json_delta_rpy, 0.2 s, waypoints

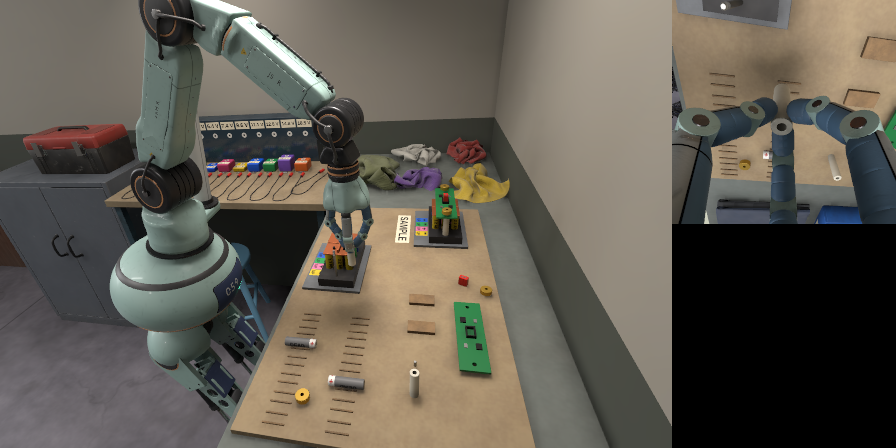R 429 -78 1032, 2 -1 -100, 92 -39 2, 10, tips 0 -14 146, 10 5 146, -12 6 146. Base. Camera 570 -714 1455, -22 84 -50, 97 20 -9

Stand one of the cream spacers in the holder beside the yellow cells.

{"arm": {"position": {"x": -36.8, "y": 42.6, "z": 15.5}, "rotation": {"roll": 0.6, "pitch": 0.3, "yaw": -5.2}, "grip": 0.00, "thumb": {"thumb_x": 0.0, "thumb_y": 6.4, "thumb_z": -3.0}, "index": {"index_x": -9.6, "index_y": -4.6, "index_z": -5.5}, "middle": {"middle_x": 9.4, "middle_y": -5.5, "middle_z": -5.1}}}
